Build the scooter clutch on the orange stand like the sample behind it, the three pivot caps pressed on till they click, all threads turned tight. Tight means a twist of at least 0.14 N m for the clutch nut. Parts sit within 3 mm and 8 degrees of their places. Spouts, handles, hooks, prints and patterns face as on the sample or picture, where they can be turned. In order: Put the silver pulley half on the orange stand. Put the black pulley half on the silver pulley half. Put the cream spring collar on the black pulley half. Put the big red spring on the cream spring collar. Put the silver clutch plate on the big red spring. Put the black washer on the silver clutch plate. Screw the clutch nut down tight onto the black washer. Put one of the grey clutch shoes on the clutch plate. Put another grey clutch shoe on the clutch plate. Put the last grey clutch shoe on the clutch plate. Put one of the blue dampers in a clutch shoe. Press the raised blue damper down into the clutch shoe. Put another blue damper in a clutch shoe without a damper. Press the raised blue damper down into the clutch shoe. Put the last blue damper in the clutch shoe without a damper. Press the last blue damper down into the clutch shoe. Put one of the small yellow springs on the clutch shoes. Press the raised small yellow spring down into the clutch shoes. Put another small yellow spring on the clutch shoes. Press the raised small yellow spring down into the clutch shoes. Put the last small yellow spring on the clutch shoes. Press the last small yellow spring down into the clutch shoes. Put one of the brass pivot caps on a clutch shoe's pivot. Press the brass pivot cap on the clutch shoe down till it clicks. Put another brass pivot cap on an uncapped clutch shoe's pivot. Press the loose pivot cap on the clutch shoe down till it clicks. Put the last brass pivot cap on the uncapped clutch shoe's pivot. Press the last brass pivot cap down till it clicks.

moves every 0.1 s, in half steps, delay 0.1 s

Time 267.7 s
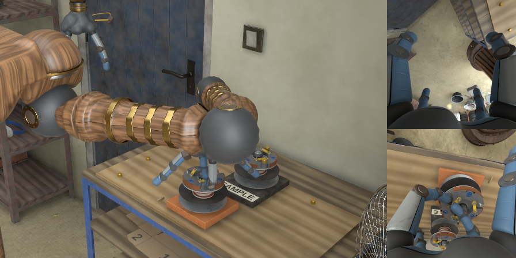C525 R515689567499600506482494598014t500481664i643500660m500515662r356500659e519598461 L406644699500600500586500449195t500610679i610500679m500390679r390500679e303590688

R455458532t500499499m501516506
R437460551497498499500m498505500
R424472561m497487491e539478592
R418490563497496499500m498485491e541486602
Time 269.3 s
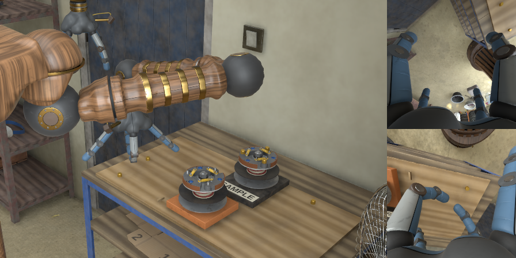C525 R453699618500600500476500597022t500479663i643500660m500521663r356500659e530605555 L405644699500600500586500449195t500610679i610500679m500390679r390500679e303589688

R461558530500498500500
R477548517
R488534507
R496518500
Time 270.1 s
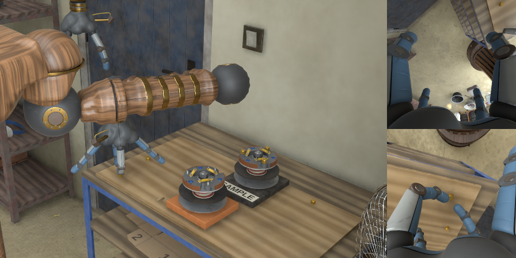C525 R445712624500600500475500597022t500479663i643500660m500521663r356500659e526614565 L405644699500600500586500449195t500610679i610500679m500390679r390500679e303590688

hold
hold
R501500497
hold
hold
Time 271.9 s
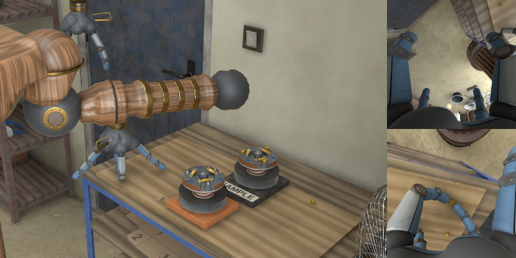C525 R446718623500600500475500597014t500483663i642500661m500517663r356500660e526617564 L405644699500600500586500449195t500610679i610500679m500390679r390500679e303590688

Rt500505500m500495500
Rt500505500m500495500
Rt500503497i503500497m500495496r498500498
Ri502500499m500495495r500500499
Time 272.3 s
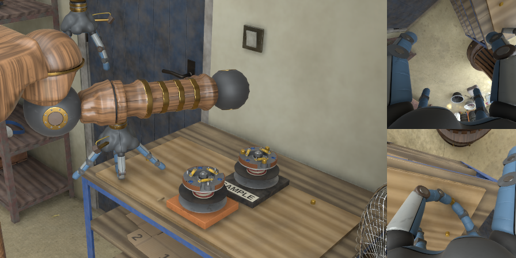C525 R446718623500600500475500597008t500487664i642500661m500515664r357500660e526617564 L405644699500600500586500449195t500610679i610500679m500390679r390500679e303590688

Ri501500499m500495495r501500500
Rt500505497i500500499m500494496
Rt500505498i498500502m500494497r498500498
Ri496500503
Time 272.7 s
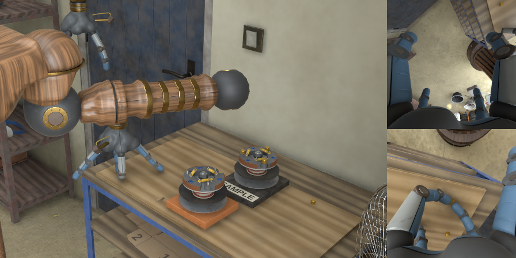C525 R446718624500600500475500597008t500487663i642500661m500514663r363500665e526617564 L405644699500600500586500449195t500610679i610500679m500390679r390500679e303590688

hold
R499498498i499500500r496500497
R499488498e502486506
R503472497
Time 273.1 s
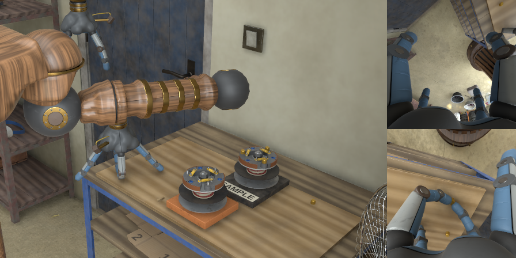C525 R446717623500600500475500597008t500487663i635500667m500514663r361500664e526616565 L405644699500600500586500449195t500610679i610500679m500390679r390500679e303590688

R516452491500498500500
R532438482502496499500
R555436470501492497500
R573440462499490498500e525446415
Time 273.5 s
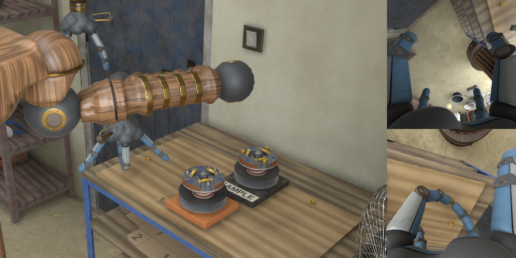C525 R453705620501600501472499596008t500487663i635500667m500514663r359500662e530607555 L405644699500600500586500449195t500610679i610500679m500390679r390500679e303590688

R584444457499490498500e522446404
R588450456501488497500e517454397
R590456455501488497500e514464390
R591460454501488497500e505466394
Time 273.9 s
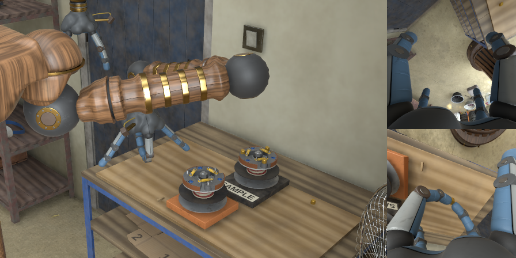C525 R472693611502600502463499593008t500487663i635500667m500514663r359500662e534596531 L405644699500600500586500449195t500610679i610500679m500390679r390500679e303590688

R592464452501488497500e497470397
R591466453501490497500e493474398
R593470454500490496500
R595472453500488496500
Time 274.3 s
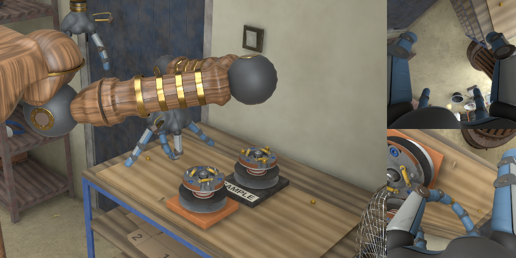C525 R493686600503600503455499589008t500487663i635500667m500514663r359500662e533590506 L405644699500600500586500449195t500610679i610500679m500390679r390500679e303590688

R595478453498488496500e484490418
R593484454498488496500e484494426
R586492457500488496500e484500437
R573500462501490497500e487504454
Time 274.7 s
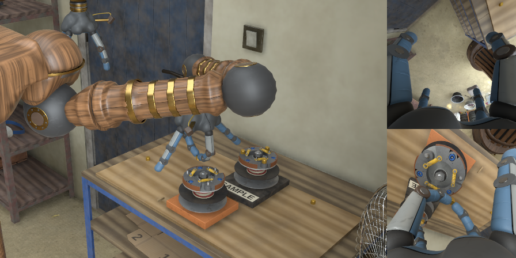C525 R514683590504600504447499584008t500487663i635500667m500514663r359500662e528589487 L406644699500600500586500449195t500610679i610500679m500390679r390500679e303590688

R548512475501494497500
R525518487
R508512494
R499502498499500498500
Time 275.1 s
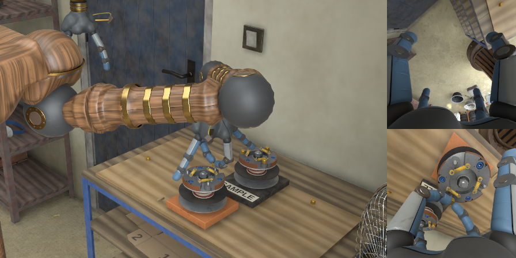C525 R522686587505600504444499583008t500487663i635500667m500514663r359500662e527591482 L406644699500600500586500449195t500610679i610500679m500390679r390500679e303590688

hold
hold
hold
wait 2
R496496502
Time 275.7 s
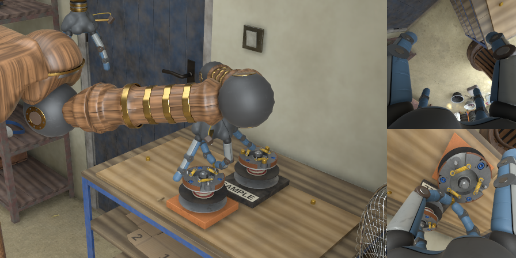C525 R522686587506600504444500583008t500487663i635500667m500514663r359500662e527591482 L406644699500600500586500449195t500610679i610500679m500390679r390500679e303590688

hold
R496498500
hold
hold
R499500498
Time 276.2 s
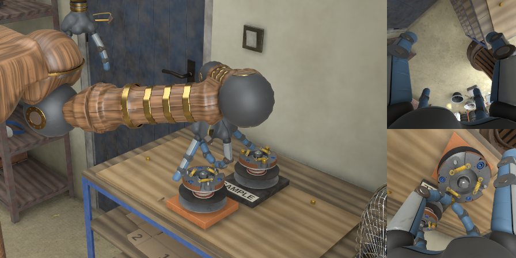C525 R522686587506600504444500583008t500487663i635500667m500514663r359500662e527591483 L406644699500600500586500449195t500610679i610500679m500390679r390500679e303590688

R498502496
R498506496
R497510499
R498510501
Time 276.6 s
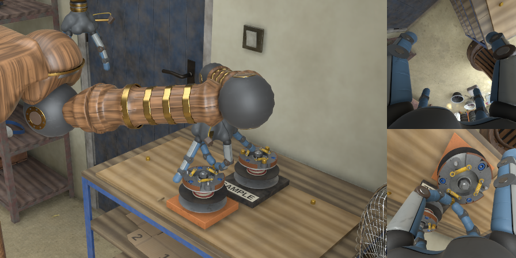C525 R522688586505600504444500583008t500487663i635500667m500514663r359500662e528592482 L406644699500600500586500449195t500610679i610500679m500390679r390500679e303590688

R498506501
hold
hold
Rt500503498i505500496m500495497
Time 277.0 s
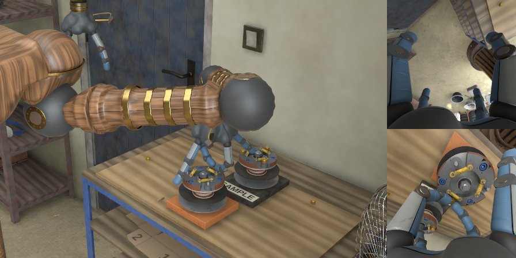C525 R522689587506600504444500583008t500487663i635500667m500514663r359500662e528593483 L406644699500600500586500449195t500610679i610500679m500390679r390500679e303590688

Rt500501499i502500499m500498499
Rt500499500i500500501m500501500
Rt500498500
Rt500498500i499500501m500502500
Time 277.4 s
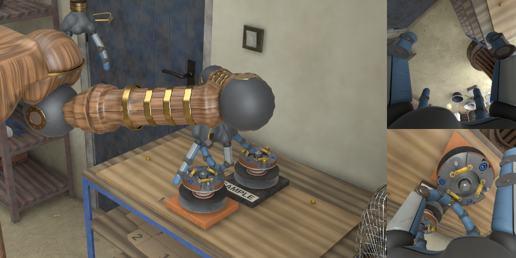C525 R522689587506600504444500583010t500486664i634500668m500515664r359500662e528593483 L406644699500600500586500449195t500610679i610500679m500390679r390500679e303590688

Rt500497500m500503500
Rt500495500i505500496m500505500r499500499
Ri508500494m500504500r497500497
Ri510500492r496500497
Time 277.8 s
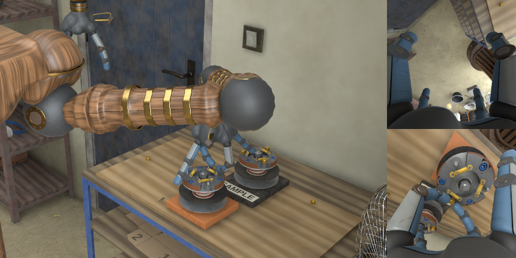C525 R522689587506600504444500583019t500481664i635500667m500519663r359500662e528593483 L406644699500600500586500449195t500610679i610500679m500390679r390500679e303590688

Rt500499499m500500499r495500496
hold
R497496499i504500496
R497492499r498500498
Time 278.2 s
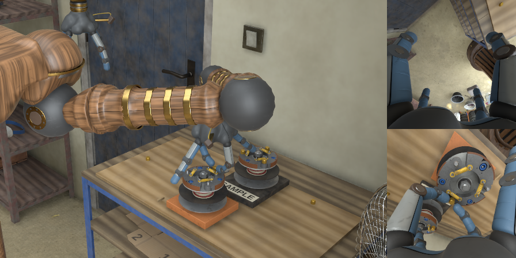C525 R522689587506600504444500583020t500480663i643500660m500519663r356500659e528593483 L406644699500600500586500449195t500610679i610500679m500390679r390500679e303590688

R497490499i503500497
R497490499t500503500m500498500r498500498
R497492499t500505500m500495500
R497494499
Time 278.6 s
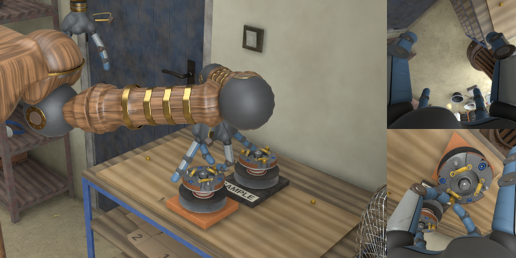C525 R522687587506600504444500583016t500483663i643500661m500518663r357500660e528592482 L406644699500600500586500449195t500610679i610500679m500390679r390500679e303590688

Rt500505500m500495500
Rt500505500m500495500
R497502499t500505500m500495500
R497506499t500505500m500495500
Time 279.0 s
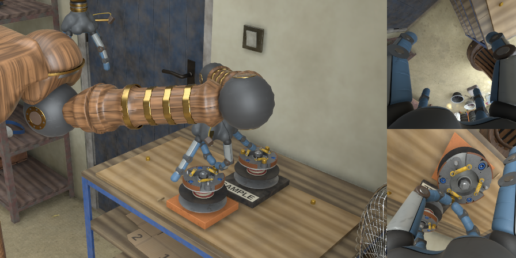C525 R522687586506600504444500583003t500489663i643500661m500512663r357500660e528592482 L406644699500600500586500449195t500610679i610500679m500390679r390500679e303590688

R497510499t500505500m500495500
R497514499t500499500m500499500
R497520499t500506496i501500499m500490493r499500499
R497524499t500513490i498500502m500480483r503500502e506510513
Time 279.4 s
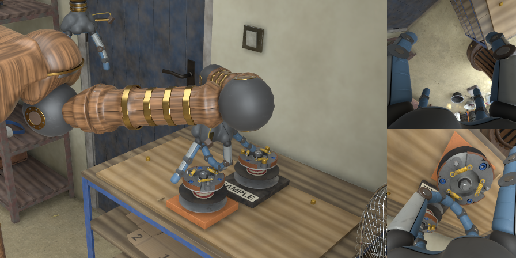C525 R522688587506600504444500583000t500492660i643500661m500508660r357500660e528593483 L405644699500600500586500449195t500610679i610500679m500390679r390500679e303590688

R497528497t500518486i494500505m500474477r507500505
R496530500t500517488i492500506m500476479r508500506
R496530500t500516489i492500506r505500504
Rt500497505i509500492m500503505r487500489
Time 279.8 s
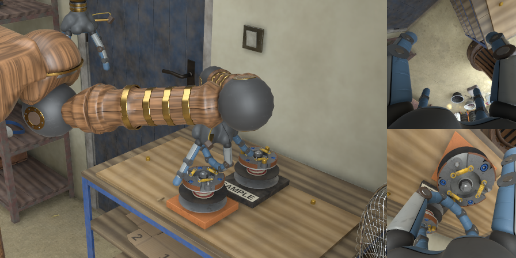C525 R523689586506600504444500583000t500493658i634500667m500506658r370500670e528593483 L405644699500600500586500449195t500610679i610500679m500390679r390500679e303590688

Rt500500505m500500505r484500487
hold
R496526500t500500505
R496518500
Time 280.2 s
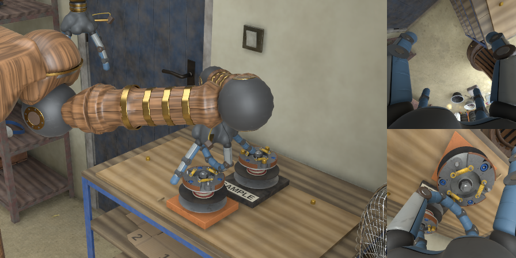C525 R522689586506600504444500583000t500493658i646500658m500506658r358500661e528593483 L405644699500600500586500449195t500610679i610500679m500390679r390500679e303590688

R496510500
R496500500t500501504
R496494500t500494503m500507503r496500496
R497494497t500489502m500512502
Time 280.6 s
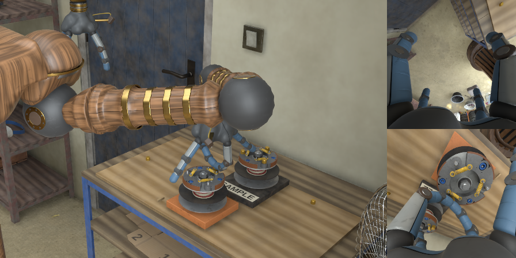C525 R522688587505600504444500583000t500491662i646500657m500508662r357500660e528593483 L406644699500600500586500449195t500610679i610500679m500390679r390500679e303590688

R497494497
Rt500492500
Rt500497500
R497500499t500499500
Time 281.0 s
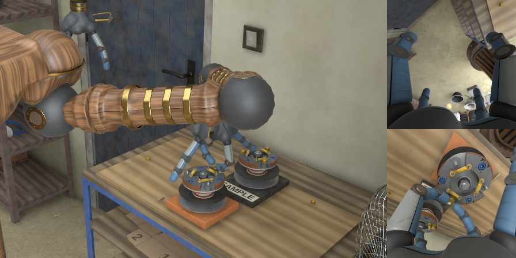C525 R522687587506600504444500583019t500480663i646500657m500519663r357500660e528592482 L405644699500600500586500449195t500610679i610500679m500390679r390500679e303590688

R498504501
R498506501
R497508499
hold
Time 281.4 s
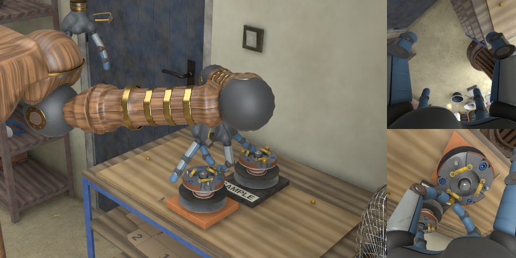C525 R522689587506600504444500583019t500480663i646500657m500519663r357500660e528593483 L406644699500600500586500449195t500610679i610500679m500390679r390500679e303590688

R497502499
R497500499t500503500m500497500r497500497
Rt500505500m500494500
Rt500505500
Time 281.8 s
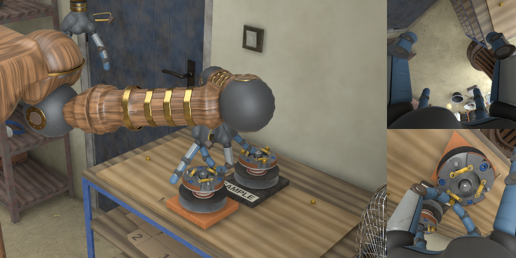C525 R522689587506600504444500583015t500483663i646500657m500517663r358500661e528594483 L406644699500600500586500449195t500610679i610500679m500390679r390500679e303590688

Rt500505500m500494500
Rt500505500m500500499
Rt500503498i499500501m500495496
Rt500503497i496500503m500493495r498500498
Rt500503497i494500505m500492495r499500499
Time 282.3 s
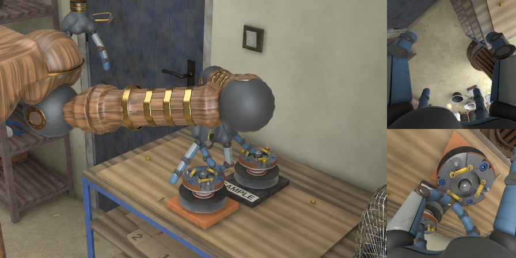C525 R522689586506600504444500583008t500487663i646500657m500515664r358500661e528594483 L406644699500600500586500449195t500610679i610500679m500390679r390500679e303590688

R497496499i494500505r500500499
Ri496500504m500493496r499500499
R497494499i497500503
Rr497500497
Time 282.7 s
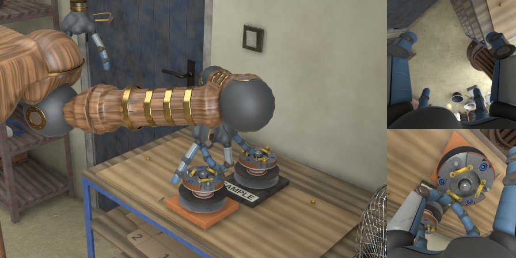C525 R522689587506600504444500583008t500487663i640500663m500514663r362500664e528593483 L406644699500600500586500449195t500610679i610500679m500390679r390500679e303590688

Rt500504497i501500499m500493495r497500498
Rt500505496i501500499m500492494r498500498
Ri500499500m500491494r498500498
Rt500504497i499500501m500493495
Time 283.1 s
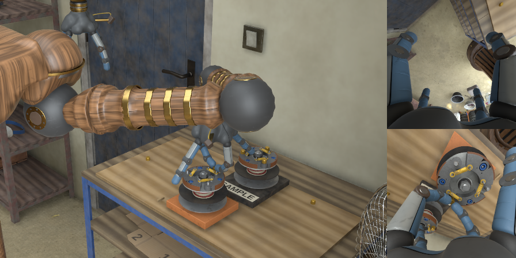C525 R522689587506600504444500583007t500487663i640500663m500513664r361500664e528593483 L406644699500600500586500449195t500610679i610500679m500390679r390500679e303590688

Rt500501499m500498498r500500501
R497498499t500499500m500501500r502500502
Rt500498500m500502500r501500501
Rt500497500m500503500
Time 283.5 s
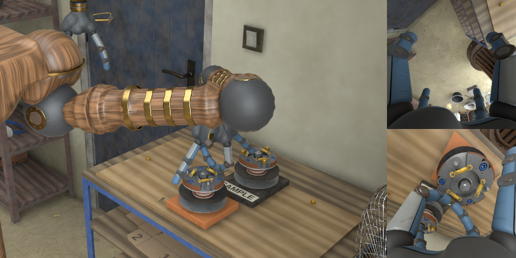C525 R522689587506600504444500583008t500486663i639500664m500514664r361500664e528593483 L406644699500600500586500449195t500610679i610500679m500390679r390500679e303590688

Rt500497500i501500499m500503500
Rt500495500i503500498m500505500r497500497
Rt500497500i505500496r494500495
Rr495500496
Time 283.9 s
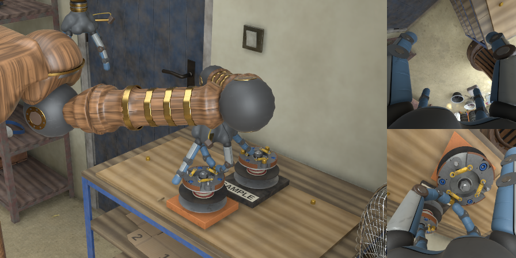C525 R522689587506600504444500583017t500482663i639500663m500518664r363500665e528593483 L406644699500600500586500449195t500610679i610500679m500390679r390500679e303590688

Ri505500496
Ri503500497r495500496
Ri503500497m500500499r495500495
hold
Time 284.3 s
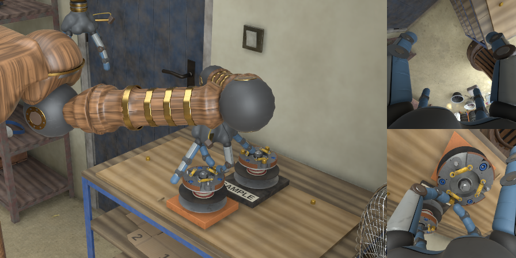C525 R522689587506600504444500583020t500481663i644500659m500520664r358500661e528593483 L406644699500600500586500449195t500610679i610500679m500390679r390500679e303590688

Rr496500496
hold
R497496499
R499482498e499484507
R506466499t500498500m500501500
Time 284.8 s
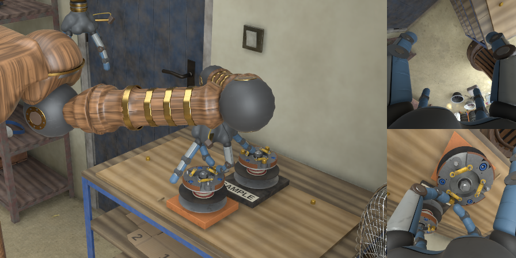C525 R522689587506600504444500583019t500481663i646500658m500520663r358500661e528593483 L406644699500600500586500449195t500610679i610500679m500390679r390500679e303590688

R526454500500504500500
R548452501500510500500
R574464501499514503500
R594482501499516503500e506502513
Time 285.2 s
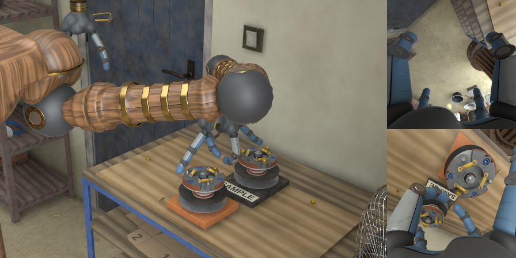C525 R530679587505600504448500586022t500479663i646500657m500520663r358500661e527589482 L405644699500600500586500449195t500610679i610500679m500390679r390500679e303590688

R603500502499518503500r495500496e509508522
R603510502498518501500e513518525
R598520501500518500500e515526530
R597526502500518500500r499500499
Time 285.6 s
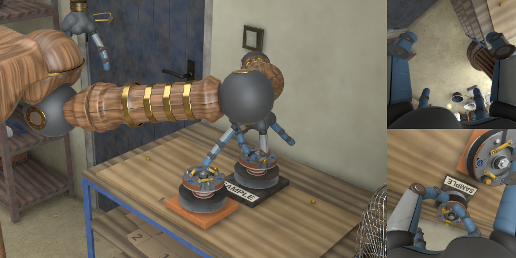C525 R551679587503600502459499591022t500479663i646500657m500521663r355500659e528591484 L406644699500600500586500449195t500610679i610500679m500390679r390500679e303590688

R596534500500518500500
R594540501499518498500e517540540
R591546500499518498500e519540549
R588552502497516499500e517542554
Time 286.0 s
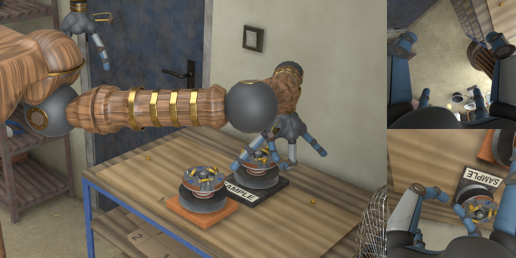C525 R575688588501600501473499596022t500479663i646500657m500521663r354500657e532600494 L406644699500600500586500449195t500610679i610500679m500390679r390500679e303590688

R583558501499516498500e515546555
R577564502499514498500e513554555
R563564499499512498500e511554552
R546564500499508498500e506550545
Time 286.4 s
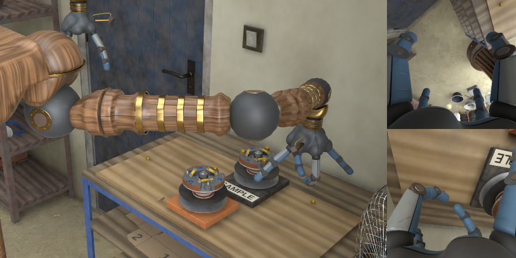C525 R594701588499600500484500599022t500479663i646500657m500521663r354500657e535611504 L406644699500600500586500449195t500610679i610500679m500390679r390500679e303589688

R524554501e503538533
R509540501500502496500e502526519
R500516500
hold
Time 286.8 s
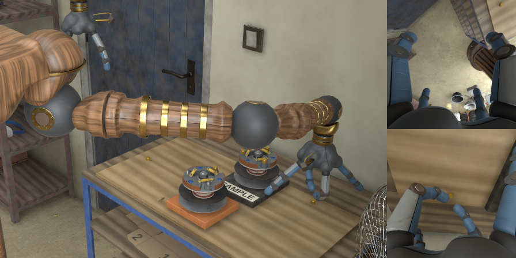C525 R599711588499600500487500599022t500479663i646500657m500521663r354500657e535616508 L406644699500600500586500449195t500610679i610500679m500390679r390500679e303590688

R497498499
hold
hold
R496502502
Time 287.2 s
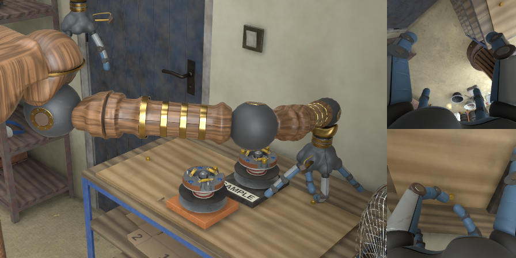C525 R599712588500600500488500599022t500479663i646500657m500521663r354500657e535616508 L406644699500600500586500449195t500610679i610500679m500390679r390500679e303590688

R498508501
R497516499498502501500
R497520499
R497518499500500500500
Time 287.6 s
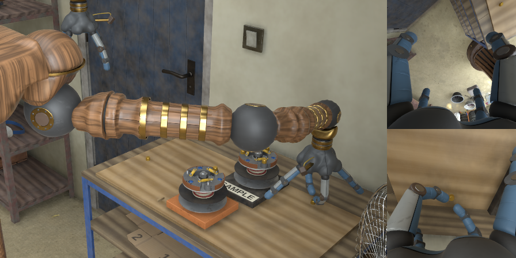C525 R599716588500600499488501599022t500479663i646500657m500521663r354500657e535619509 L406644699500600500586500449195t500610679i610500679m500390679r390500679e303590688

R499510498
hold
R497498499
Rt500503500m500497500
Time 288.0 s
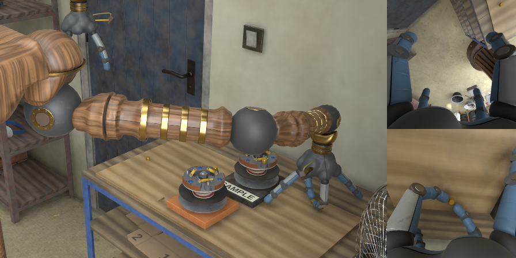C525 R599718588500600500488500599022t500479663i646500657m500521663r354500657e535620509 L406644699500600500586500449195t500610679i610500679m500390679r390500679e303590688

Rt500505500m500495500
Rt500505500
Rt500505500m500495500
Rt500505500m500495500
Rt500505500m500495500
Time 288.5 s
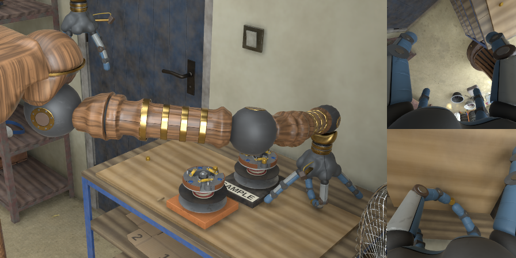C525 R599718588500600500488500599011t500485663i646500657m500515663r354500657e535620509 L406644699500600500586500449195t500610679i610500679m500390679r390500679e303590688

Rt500505495i497500502m500492493r503500502
Rt500510490i493500506m500483485r506500505
Ri492500506m500484486r508500506
Rt500511492i492500506r508500506
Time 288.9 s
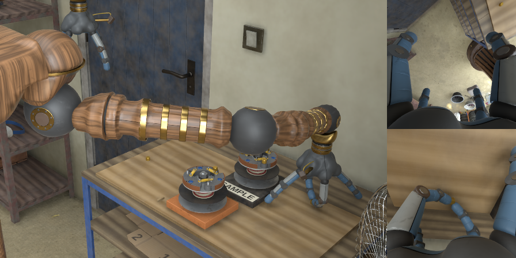C525 R599718588500600500488500599008t500486663i642500661m499514662r358500661e535620509 L406644699500600500586500449195t500610679i610500679m500390679r390500679e303590688

Ri492500506m501484488r508500506
Rt500512492i492500505m501483487r508500506
Rt500510493i492500505m502485489r508500505
R496496500t500507495i492500505m502489492r508500505
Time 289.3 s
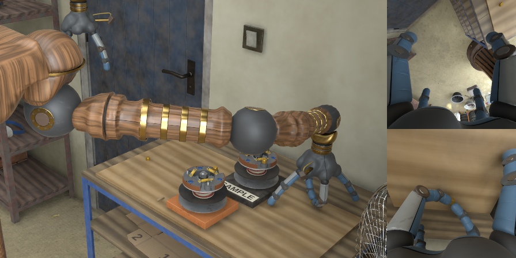C525 R599718588500600500488500599008t500487663i633500667m499514663r366500667e535620509 L406644699500600500586500449195t500610679i610500679m500390679r390500679e303590688

R496486500t500508494i492500505m502487491r508500505
R495472498500502500500t500509493i492500504m501485489r508500505
R477454492500512500500t500510492i492500504m501484488r509500505
R455442487500524500500t500511492i493500504m501483487e498458464
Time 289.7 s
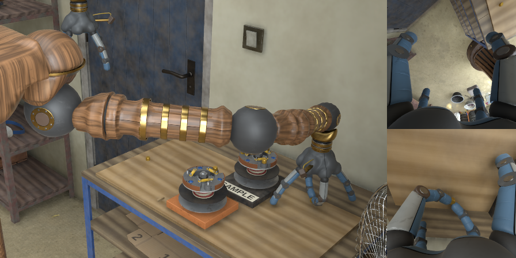C525 R598714588499600499490500599008t500487663i623500673m500514663r377500674e535617507 L406644699500600500586500449195t500610679i610500679m500390679r390500679e303590688

R431438482500536500500t500511491m501482486r505500502e492446451
R414442476500546500500t500513490i496500503m501480484r504500501
R405446476500552500500t500514488m501478482
R402450474501554502500t500516487i498500501m501476480
